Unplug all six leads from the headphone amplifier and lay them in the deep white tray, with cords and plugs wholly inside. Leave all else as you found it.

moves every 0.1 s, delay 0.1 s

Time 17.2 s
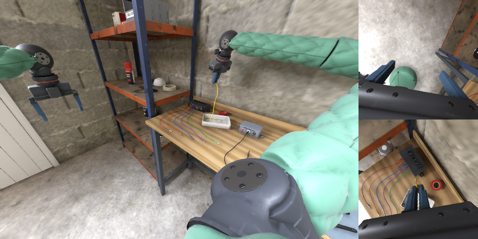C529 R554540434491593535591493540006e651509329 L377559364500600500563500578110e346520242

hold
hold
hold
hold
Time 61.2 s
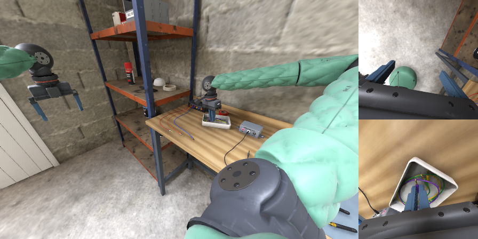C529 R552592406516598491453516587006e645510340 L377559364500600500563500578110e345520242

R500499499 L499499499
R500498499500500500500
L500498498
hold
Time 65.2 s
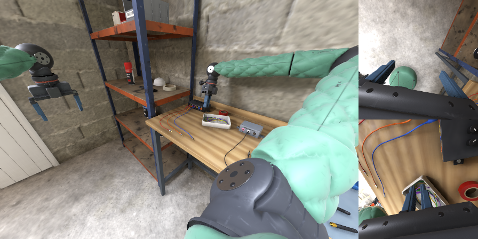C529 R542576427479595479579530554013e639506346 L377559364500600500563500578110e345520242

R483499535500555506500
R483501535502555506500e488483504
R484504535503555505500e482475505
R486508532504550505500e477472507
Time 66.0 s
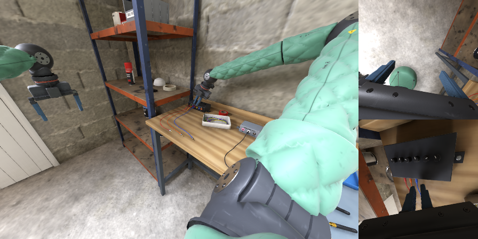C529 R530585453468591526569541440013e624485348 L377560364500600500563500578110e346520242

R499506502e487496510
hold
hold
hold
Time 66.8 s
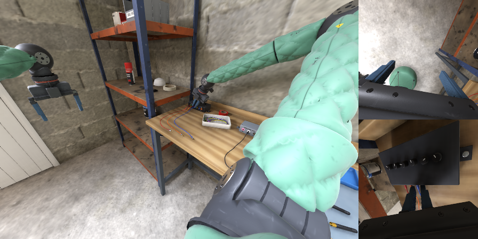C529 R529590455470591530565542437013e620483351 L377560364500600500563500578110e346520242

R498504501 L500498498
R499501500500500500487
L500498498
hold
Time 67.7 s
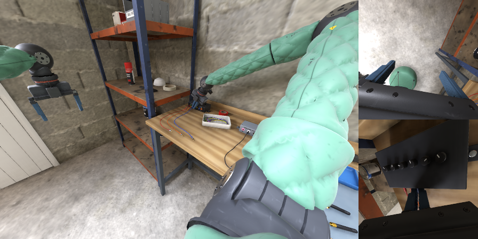C529 R527592455470590530565543437005e618483352 L377559364500600500563500578110e346520242

R482498478e488493506
R482492476e487488501
R485484474e491487496
R489473470500499500500e498486487
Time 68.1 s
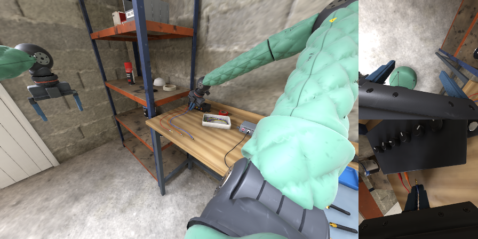C529 R521591447470591530565542437005e614476350 L377559364500600500563500578110e346520242

R492462465499497500500e504485479
R496452462499495499500e511488473
R498446459498494498500
R499441457497492497500
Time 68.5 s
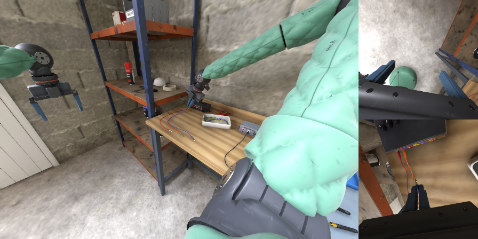C529 R518575432470591528568541440005e619469335 L377559364500600500563500578110e346520242

R500439457497489497500
R502437457497487497500e519502473
R502436457497487496500e522512482
R502436458497487496500e531536501
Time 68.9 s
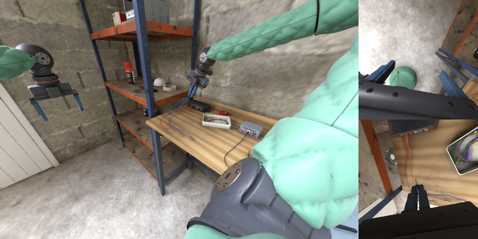C529 R518550415470593520578536449006e629470321 L377560364500600500563500577110e346520243

R503437460497487496500e534553519
R505439464497487495500e520537518
R505440467497487495500e503510508
R503441469497487495500
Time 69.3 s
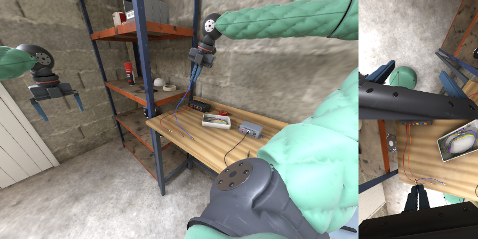C529 R519525400473596512588529463006e639483322 L377560364500600500563500577110e345521243

R503444472498487495500e495502513
R506447477499487495500e496510522
R510452485498487496500e493504520
R513456491498487495500
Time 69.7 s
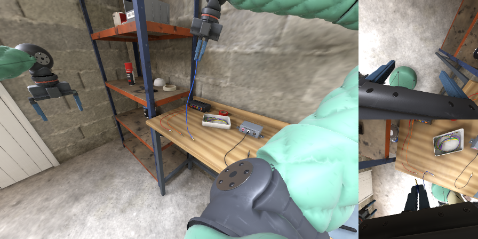C529 R522503390478597506595522480006e639484327 L377559364500600500563500578110e346520243

R514460495499487495500
R517466500500487495500e489489504
R521472506500488495500e490489502
R527478513500488495500e493496507
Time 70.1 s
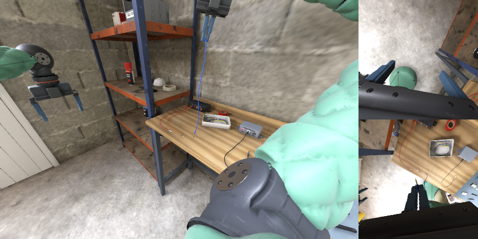C529 R528488389485599501599515498006e636481326 L377560364500600500563500578110e346521242

R531484520500488495500e496504514
R535490526501487495500e496500507
R537493529501487495500e495494500
R538495529501488495500e494489495
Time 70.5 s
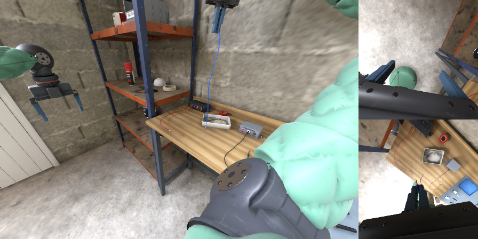C529 R541482399491600499598509516006e635481327 L377560364500600500563500578110e346520242

R536497528502488495500e493489497
R534499527502489495500e493492500
R531500526502491496500e492489499
R527500523502494497500e492491502
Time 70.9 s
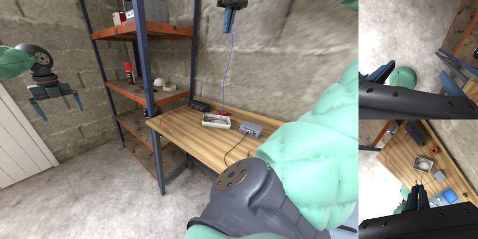C529 R556482411497600499595503532006e634477324 L377559364500600500563500578110e346520243

R523499519501496498500
R518499515
R514498512501500499500
R510498508
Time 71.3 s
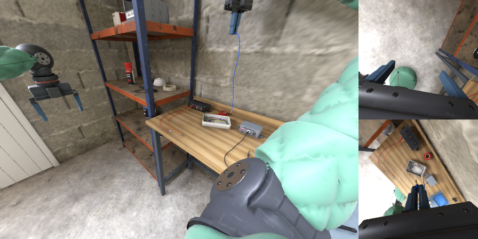C529 R565482419499600500593501537006e634477325 L377559364500600500563500578110e346520242

R506498503
hold
hold
hold
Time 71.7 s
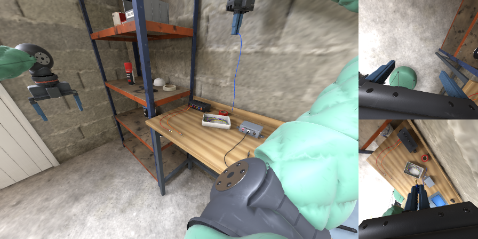C529 R567482421500600500593500537006e634478326 L377559364500600500563500578110e345520242

R500498499
hold
hold
hold
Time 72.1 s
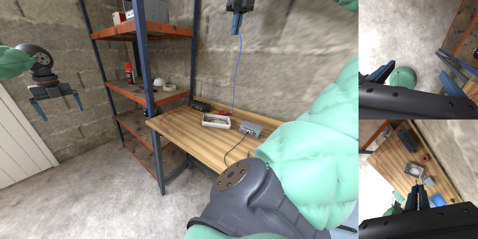C529 R567482421500600500593500536006e633478326 L377559364500600500563500578110e346520242

hold
hold
hold
hold
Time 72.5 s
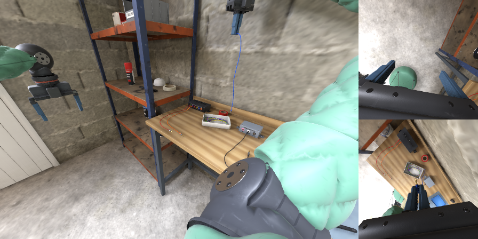C529 R567482421500600500593500536006e634478326 L377559364500600500563500578110e346520242

hold
hold
hold
hold
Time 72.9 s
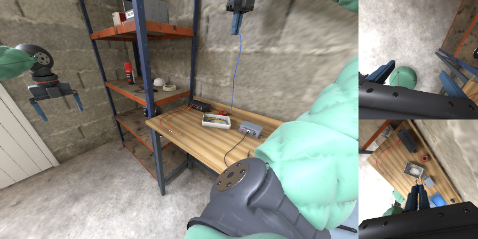C529 R567482421500600500593500536006e633478326 L377559364500600500563500578110e346520242

hold
hold
hold
hold
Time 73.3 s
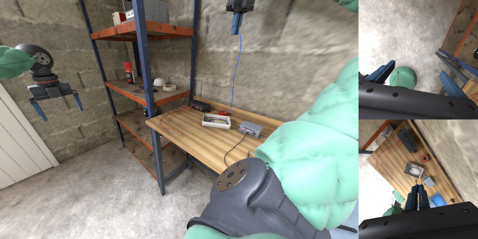C529 R567482421500600500593500536006e633478326 L377559364500600500563500578110e346520242

hold
hold
hold
hold
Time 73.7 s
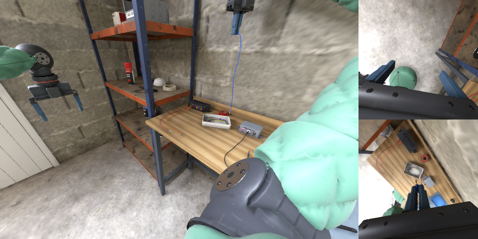C529 R567482421500600500593500536006e633478326 L377559364500600500563500578110e346520242

hold
hold
hold
hold
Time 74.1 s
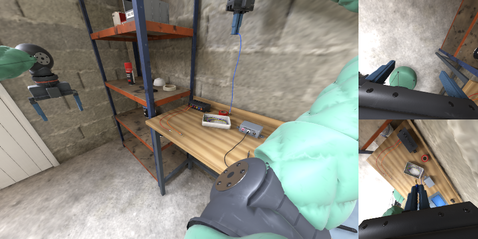C529 R567482421500600500593500536006e633478326 L377559364500600500563500578110e346520242

hold
hold
hold
hold
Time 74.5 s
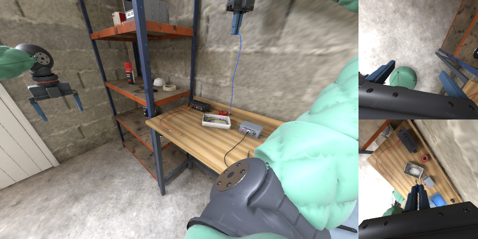C529 R567482421500600500593500536006e633478326 L377559364500600500563500578110e346520242

hold
hold
hold
hold
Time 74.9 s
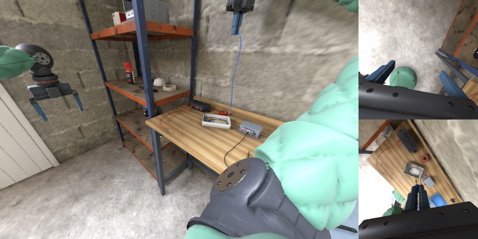C529 R567482421500600500593500536006e633478326 L377559364500600500563500578110e346520242

hold
hold
hold
hold
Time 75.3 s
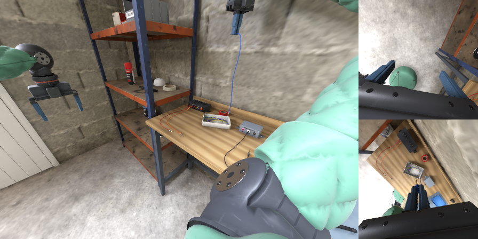C529 R567482421500600500593500536006e633478326 L377559364500600500563500578110e346520242

hold
hold
hold
hold
